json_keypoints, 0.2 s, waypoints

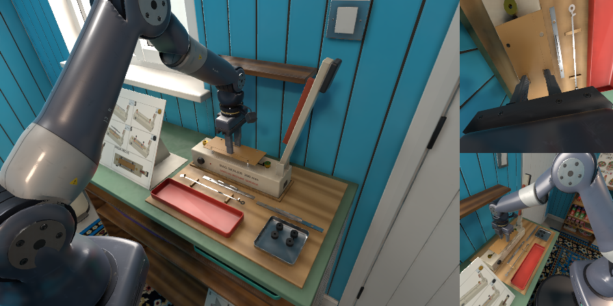R 525 -289 121, 0 0 -100, -84 54 0, 35. Base. Camera -168 -311 600, 81 4 -59, 1 -100 -6
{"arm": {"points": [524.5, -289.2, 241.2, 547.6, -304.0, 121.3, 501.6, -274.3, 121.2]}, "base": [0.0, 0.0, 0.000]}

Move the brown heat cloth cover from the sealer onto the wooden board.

{"arm": {"points": [494.2, -289.4, 251.2, 513.8, -302.1, 131.3, 475.4, -276.9, 131.2]}, "base": [0.2, 0.3, 0.000]}
